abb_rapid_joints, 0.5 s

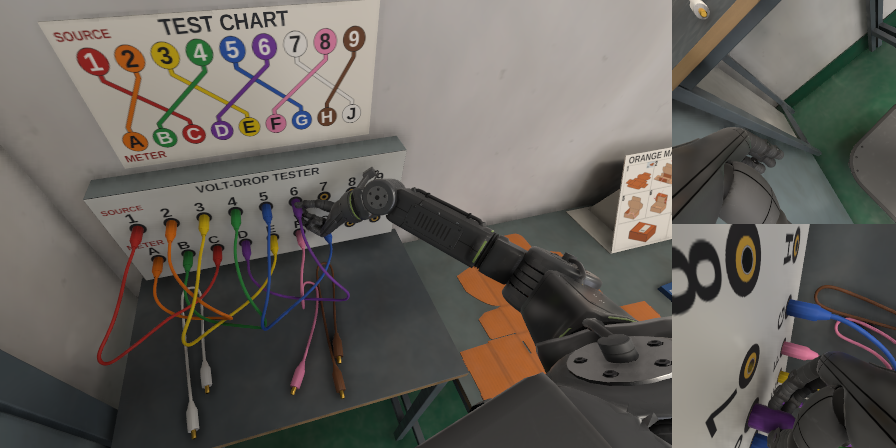R joints 32 45 -38 88 85 -44 147, 612 -184 1078, 69 73 4, -5 10 -99, 13, tips 7 25 104, 21 49 105, 6 52 105, -9 36 47, -18 35 43. L joints -52 5 0 115 0 -46 0, 124 222 793, -34 7 -94, -94 4 34, 81, tips 13 10 103, 18 -89 104, 3 -90 105, -11 -90 102, -24 -88 86. Torso joints 903. Base. Head -26 47. Camera 124 -36 1573, 61 -30 -73, -43 -90 0
T_ROB_R: MoveAbsJ [31.8,44.7,-38.2,88.4,84.6,-43.5,147.4], vmax, fine, tool0;
T_ROB_R: g_MoveTo 12.7;
T_ROB_R: Set_thumb [7.5,25.3,104.0];
T_ROB_R: Set_index [20.8,49.0,104.7];
T_ROB_R: Set_middle [5.7,52.1,105.4];
T_ROB_R: Set_ring [-8.6,36.2,47.4];
T_ROB_R: Set_little [-18.3,34.7,43.1];
T_ROB_L: MoveAbsJ [-51.9,4.8,-0.1,114.6,0.1,-45.6,0.4], vmax, fine, tool0;
T_ROB_L: g_MoveTo 80.6;
T_ROB_L: Set_thumb [12.8,10.4,103.3];
T_ROB_L: Set_index [17.7,-89.2,104.2];
T_ROB_L: Set_middle [3.4,-89.6,105.3];
T_ROB_L: Set_ring [-10.5,-90.1,102.1];
T_ROB_L: Set_little [-23.7,-88.0,85.7];
Set_torso [903.4];
Set_base [0.0,0.0,0.0];
Set_head [-25.7,47.0];

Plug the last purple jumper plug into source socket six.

T_ROB_R: MoveAbsJ [31.3,45.1,-38.2,89.4,84.2,-43.2,147.7], vmax, fine, tool0;
T_ROB_R: g_MoveTo 14.0;
T_ROB_R: Set_thumb [8.2,24.5,104.0];
T_ROB_R: Set_index [20.9,50.7,105.1];
T_ROB_R: Set_middle [6.3,53.5,105.7];
T_ROB_R: Set_ring [-8.9,35.6,47.0];
T_ROB_R: Set_little [-18.0,34.6,43.1];
T_ROB_L: MoveAbsJ [-52.1,4.8,0.0,114.6,0.2,-45.5,0.3], vmax, fine, tool0;
Set_base [-0.2,0.0,0.0];
